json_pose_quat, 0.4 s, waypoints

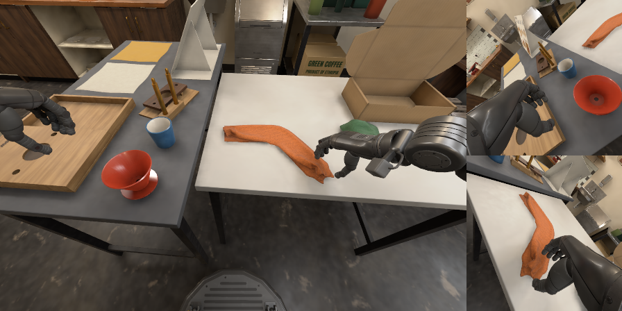R 436 -267 21, 6 3 -100, 88 48 6, 56, tips 15 11 125, 21 82 125, 4 82 125, -13 83 122, -28 85 109. L 397 361 163, 0 0 -100, -98 21 0, 39, tips 15 -20 124, 21 -74 125, 4 -73 126, -13 -74 122, -27 -76 109. Base. Head 0 43. Camera 145 0 424, 62 0 -78, 0 -100 0
{"right": {"position": [0.436, -0.267, 0.021], "rotation": [0.017, 0.509, 0.860, 0.027], "gripper": 0.056, "thumb": [0.015, 0.011, 0.125], "index": [0.021, 0.082, 0.125], "middle": [0.004, 0.082, 0.125], "ring": [-0.013, 0.083, 0.122], "little": [-0.028, 0.085, 0.109]}, "left": {"position": [0.397, 0.361, 0.163], "rotation": [0.002, -0.630, 0.777, -0.001], "gripper": 0.039, "thumb": [0.015, -0.020, 0.124], "index": [0.021, -0.074, 0.125], "middle": [0.004, -0.073, 0.126], "ring": [-0.013, -0.074, 0.122], "little": [-0.027, -0.076, 0.109]}, "base": [0.000, 0.000, 0.000], "head": [0.001, 0.752]}

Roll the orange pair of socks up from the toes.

{"right": {"position": [0.458, -0.252, 0.001], "index": [0.021, 0.083, 0.126]}, "left": {"position": [0.397, 0.361, 0.164], "index": [0.021, -0.073, 0.125], "middle": [0.004, -0.074, 0.125], "ring": [-0.012, -0.074, 0.121]}}
